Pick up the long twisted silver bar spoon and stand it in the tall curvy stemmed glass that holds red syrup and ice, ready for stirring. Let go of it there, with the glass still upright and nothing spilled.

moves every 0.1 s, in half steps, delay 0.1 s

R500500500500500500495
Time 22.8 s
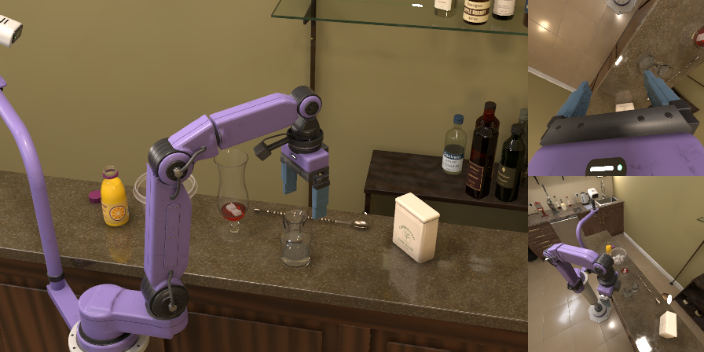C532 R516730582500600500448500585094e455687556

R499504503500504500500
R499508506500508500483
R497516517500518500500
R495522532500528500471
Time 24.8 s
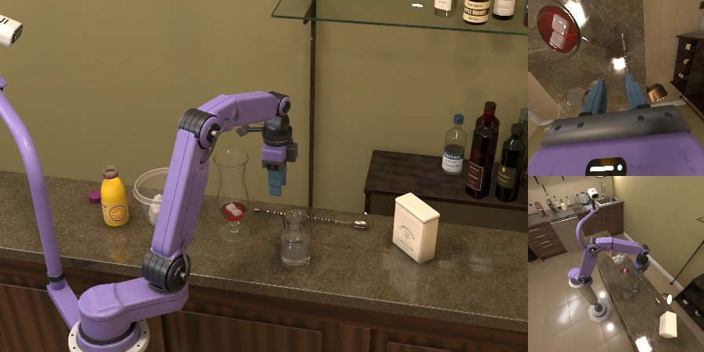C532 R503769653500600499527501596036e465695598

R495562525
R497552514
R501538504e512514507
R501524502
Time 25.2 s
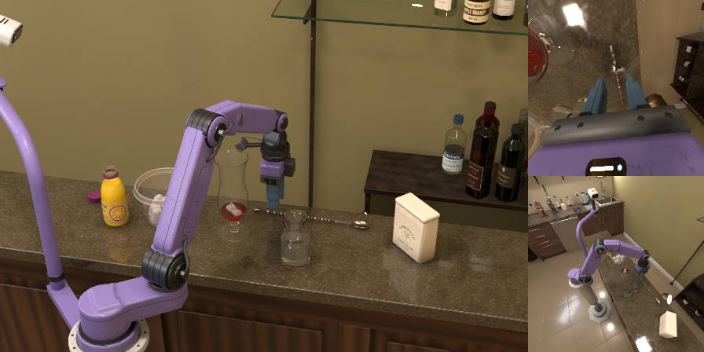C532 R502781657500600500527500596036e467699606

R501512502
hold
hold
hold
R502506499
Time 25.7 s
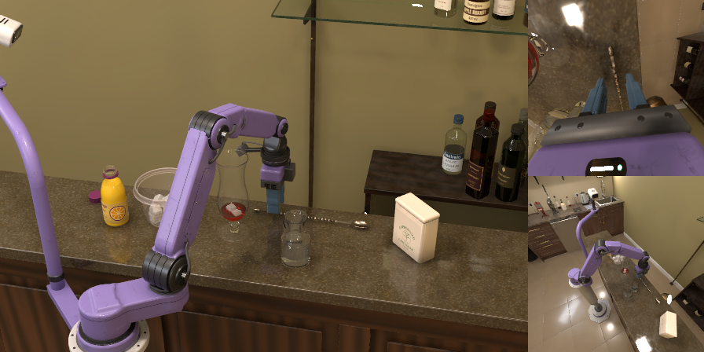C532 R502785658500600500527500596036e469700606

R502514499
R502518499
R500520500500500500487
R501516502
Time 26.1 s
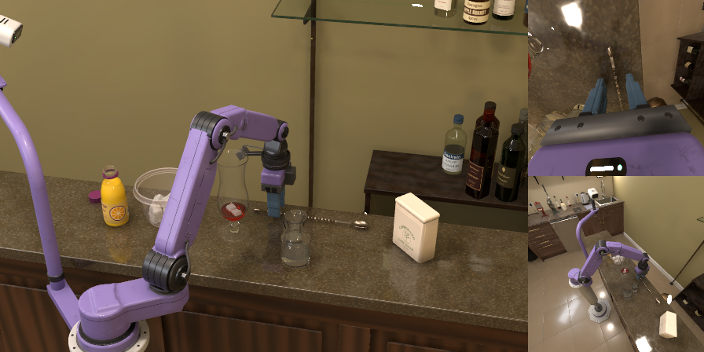C532 R502788658500600500527500596036e469701607

R501512502
hold
hold
R500500500500500500477
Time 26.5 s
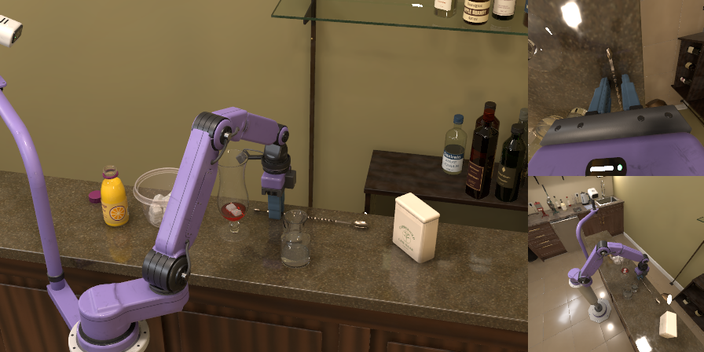C532 R503790658500600500527500596023e470702608

hold
hold
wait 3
R504484502500498500500
R509466506499494498500
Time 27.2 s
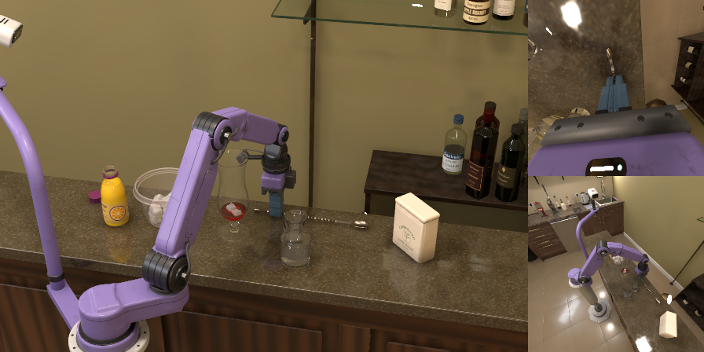C532 R503790658500600500526500596003e470702608

R511438509498480494500
R509416511496466491500
R505408508495456489500
R501412504493452486500
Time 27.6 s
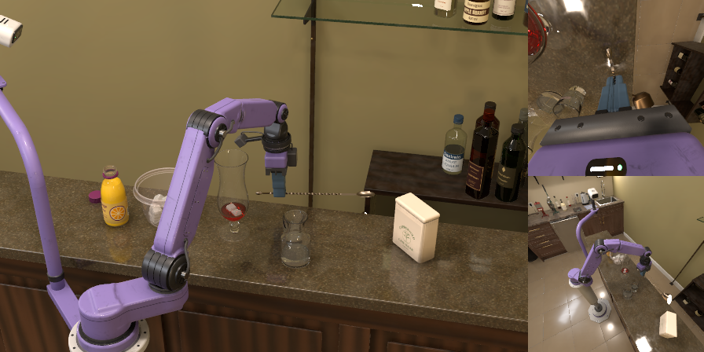C532 R505774660505600499508501600003e468699606

R497418502490450485500
R494424502491450487500
R493428500491450487500
R493430500490450485500
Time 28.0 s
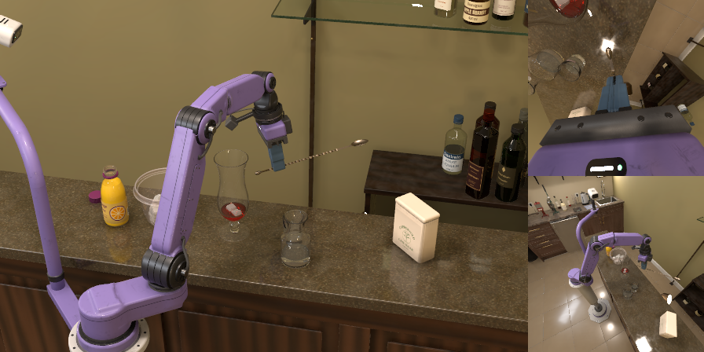C532 R504756660517599497470508595003e462696604

R492432498487450484500
R492434498487450484500
R492438498487452484500
R492438498486452483500
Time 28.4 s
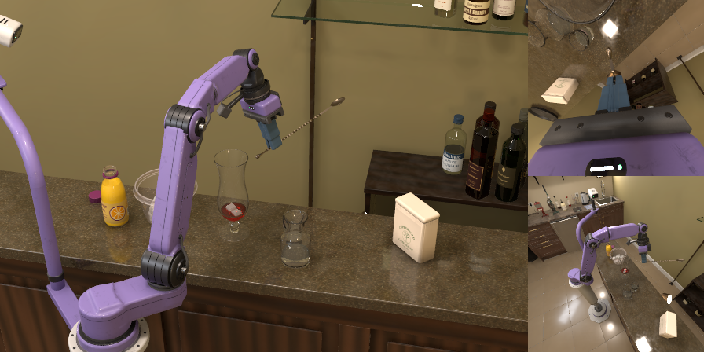C532 R502741660530595497438522575003e457693601

R491440497485452481500
R491440497483452482500
R491442497483452482500
R489444498482454480500
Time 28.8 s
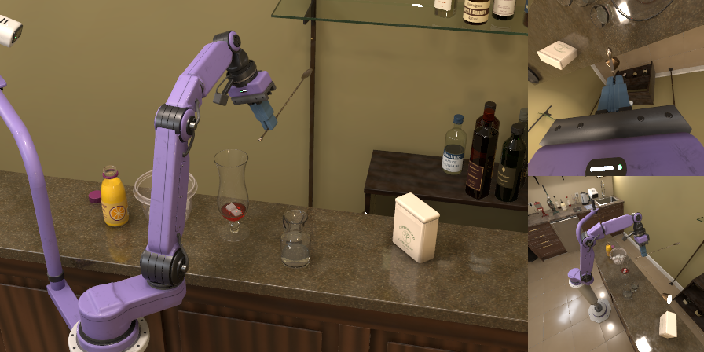C532 R500728659543590500419539544003e453691598

R489444498482454480500
R491444497481454479500
R489446498481456479500
R489448498480458477500
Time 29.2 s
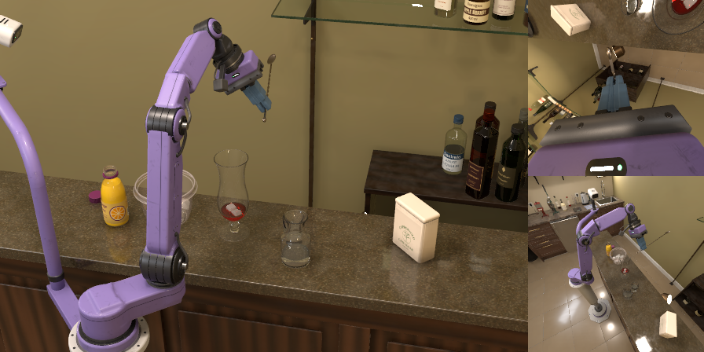C532 R498715659556583505417555507003e449690594

R489448498479458475500
R488448496477458477500
R488452496476458475500
R488452496478460474500
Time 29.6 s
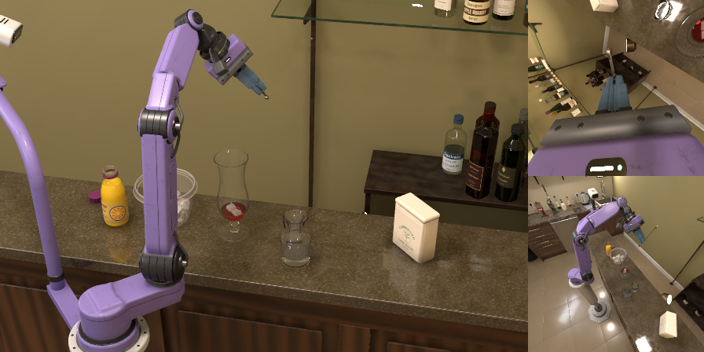C532 R495703658567573512432567471003e446688590

R487452494477462472500
R487454494476462470500
R486458493476464470500
R486458493475466469500
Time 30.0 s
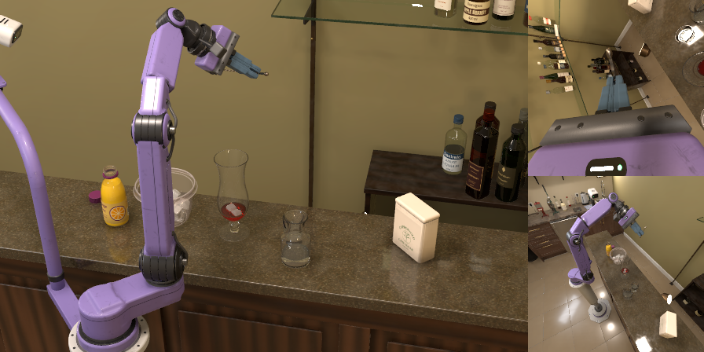C532 R492693657576561522460571442003e444687584

R486460490475466466500
R485462488475468466500
R484464487475470466500
R484466487474472464500
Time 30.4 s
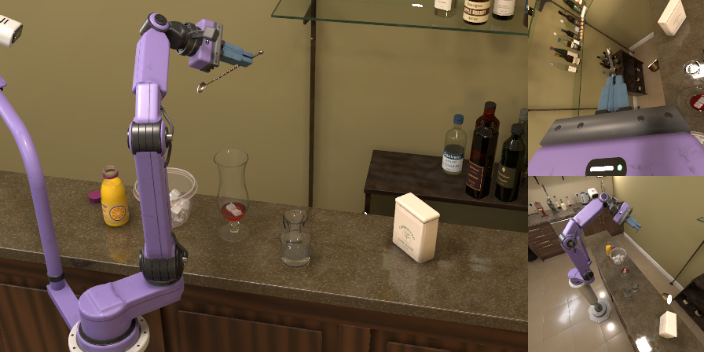C532 R488684655583545532496563423003e443687576

R485470484473474463500
R483472482475476462500e516504456
R483476478474478460500
R484480475473482458500
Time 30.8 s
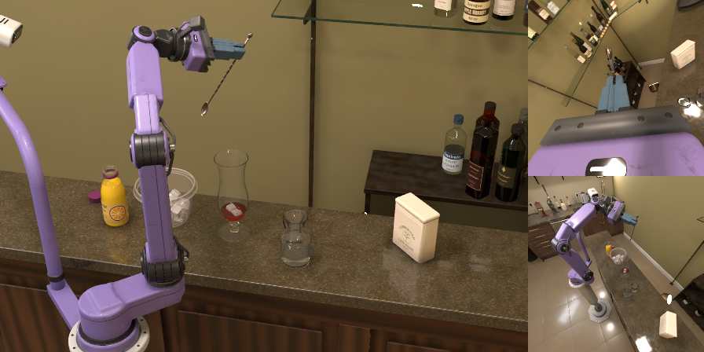C532 R485678651587527541528542414003e445688567

R482486473475484459500
R483490470476486460500
R487494473480490465500
R490498478484494472500
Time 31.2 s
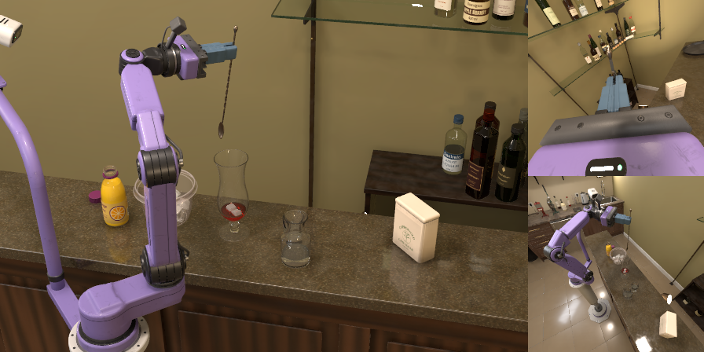C532 R481675644587508548547513413003e449690556

R495500484490496481500
R496502491495498489500
R498500494497500495500
R499500498
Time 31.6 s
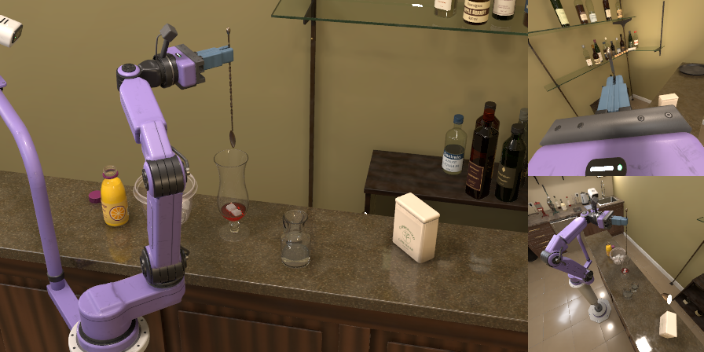C532 R480675641586500551551501414003e453692551

hold
hold
R500516500500500500509
R500534500
R503558501
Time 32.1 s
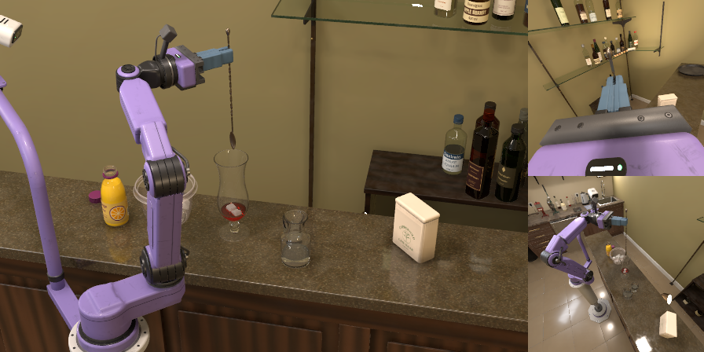C532 R479676641586500550550500414003e453692551

R503578501
R503586501
R502586503
R505582504500500500509
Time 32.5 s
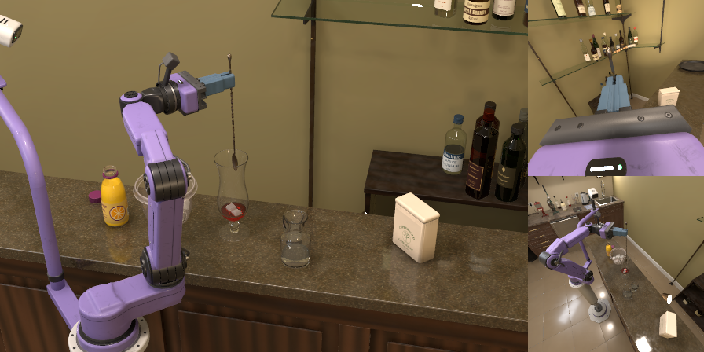C532 R480692641586499551551500414004e453693549

R505576504502500499500
R507564503
R507552503
R504542502
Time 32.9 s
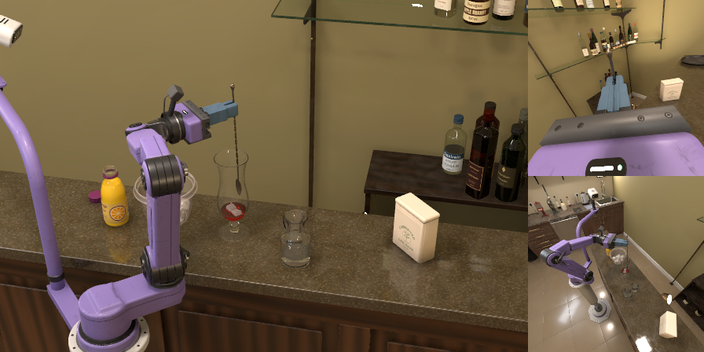C532 R481709642586498551551500414004e452691551

R502534503
R502526503498500501500
R504522502
R504516502498500504500e501492509
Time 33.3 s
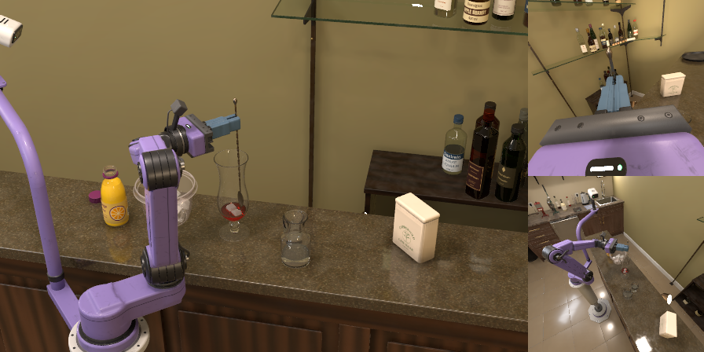C532 R482716643586499550550500414004e450690554

R504512502496500505500e502492506
R504510502498500504500
R505508504498500504500
R507508503498500504500
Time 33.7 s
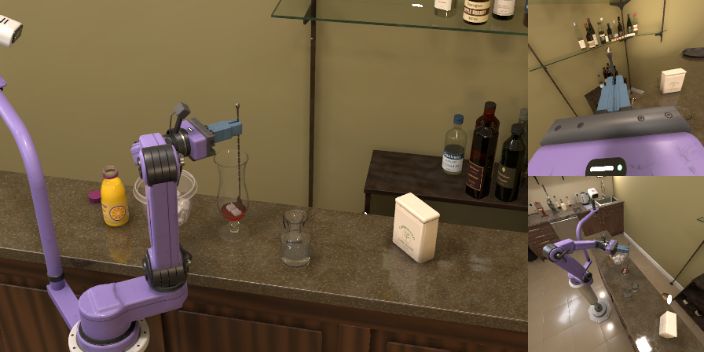C532 R483720643586502550550500414004e450689556

R506508501498500504500
R504506502498500504500
R505504504498500504500
R507506503498500504500
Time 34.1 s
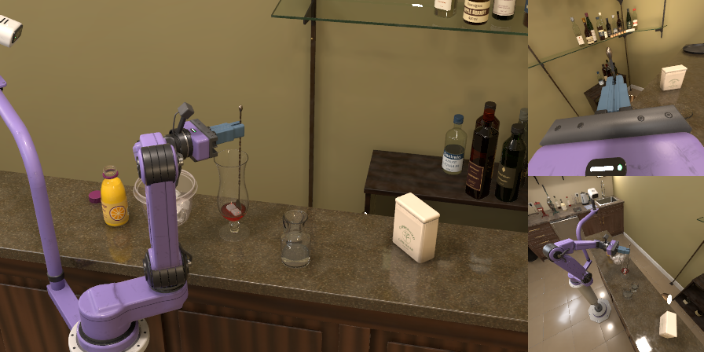C532 R484721644586506550550500414004e449689556

R506506501498500504500
R504504502
R502502503498500501500
R501502502
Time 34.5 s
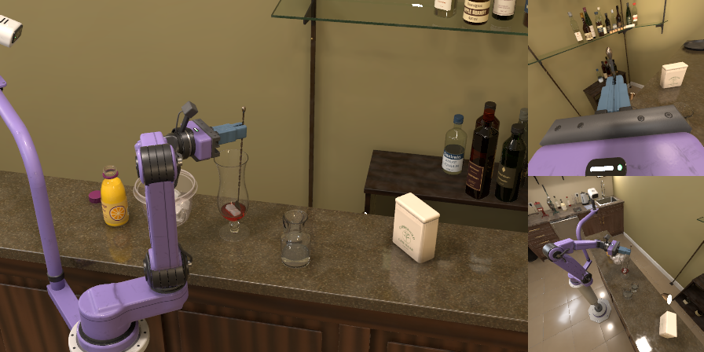C532 R485722644586509550550500414004e449689556

hold
hold
R500502500500500500527
hold
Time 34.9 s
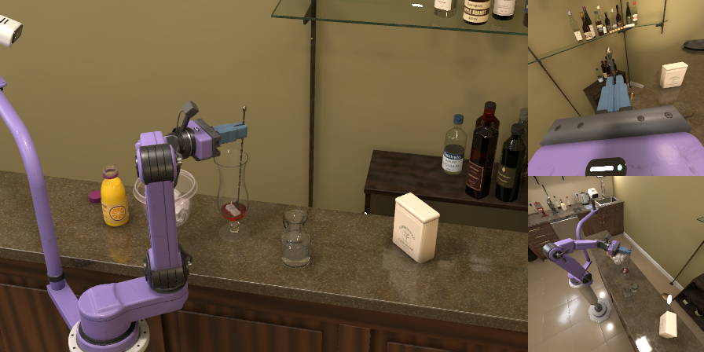C532 R485722644586509550550500414004e449689556

hold
hold
hold
hold
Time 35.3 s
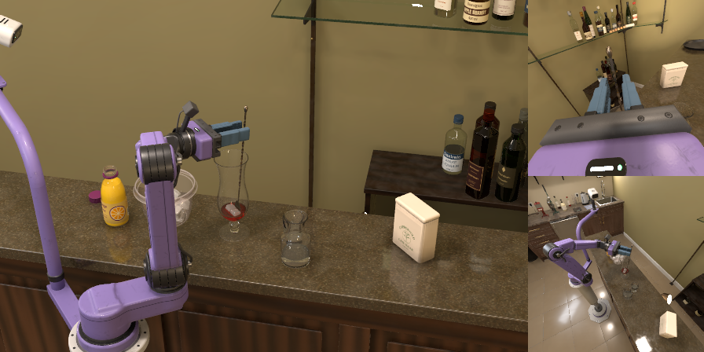C532 R485723644586509550550500414031e449689556

R493498497
R485494491
R468486480
R450474471
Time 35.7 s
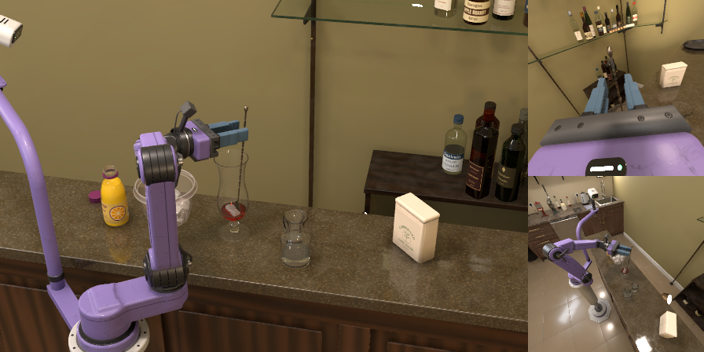C532 R484722644586509550550500414031e450689555

R445466467
R450462471
R462466479
R477474487
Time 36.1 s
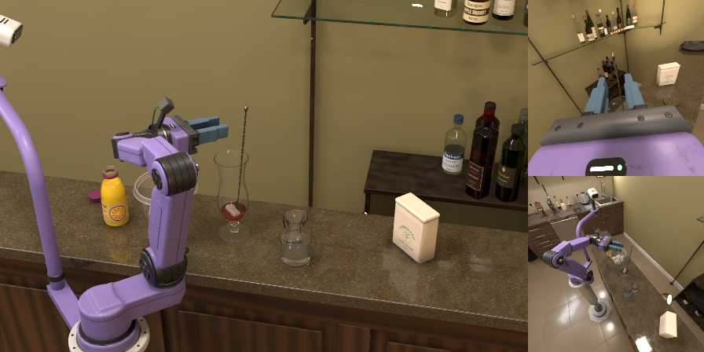C532 R472715637586509550551500414031e458692553

R490484492
R496494498
R499500498501500502500
R500500500
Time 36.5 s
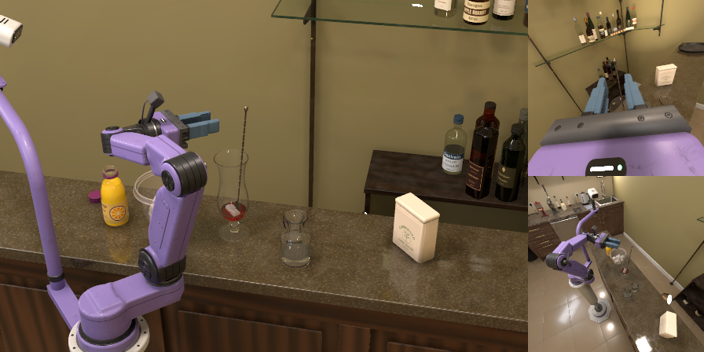C532 R469711635586509550550500414031e461693554

hold
hold
hold
hold
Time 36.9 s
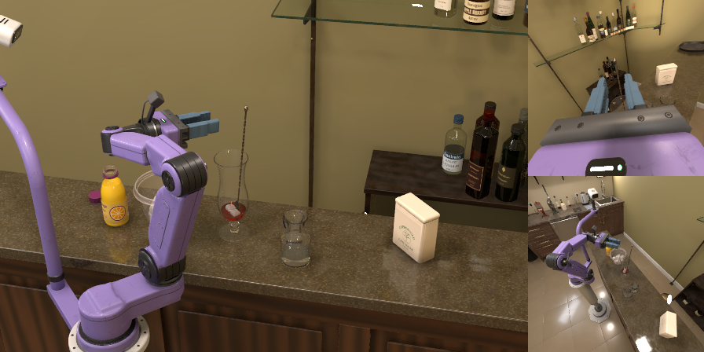C532 R469711635586510550551500414031e461693554

hold
hold
hold
hold
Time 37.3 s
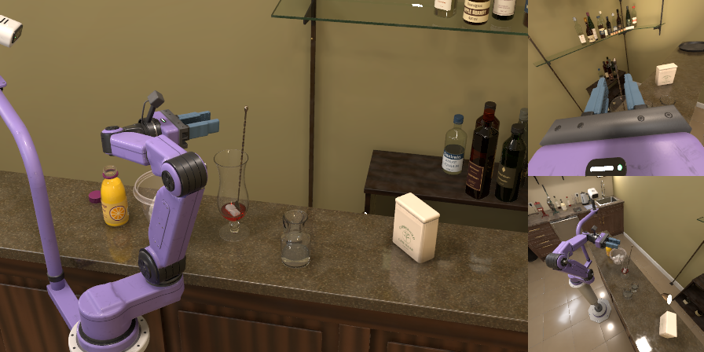C532 R469711635586510550551500414031e461693554

hold
hold
hold
hold
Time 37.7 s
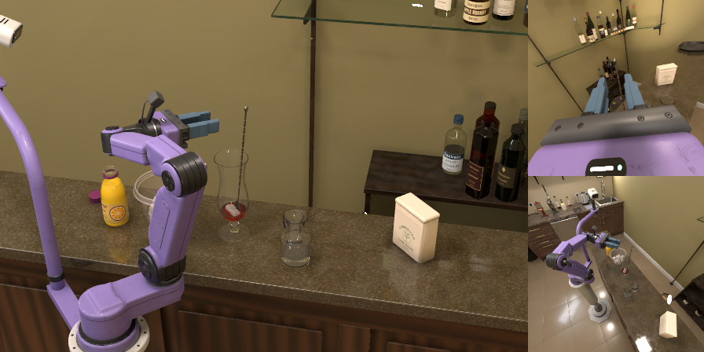C532 R469711635586510550551500414031e461693554

hold
hold
hold
hold
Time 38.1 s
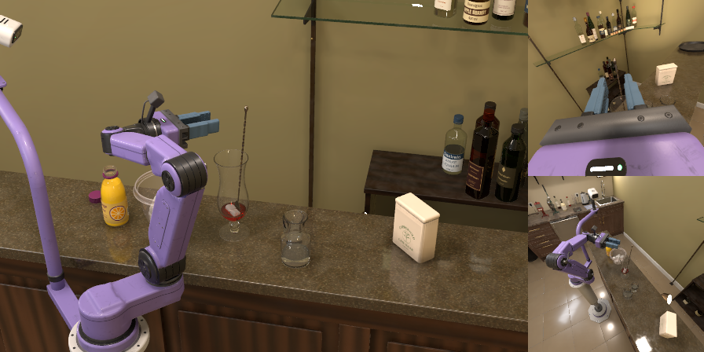C532 R469711635586510550551500414031e461693554

done
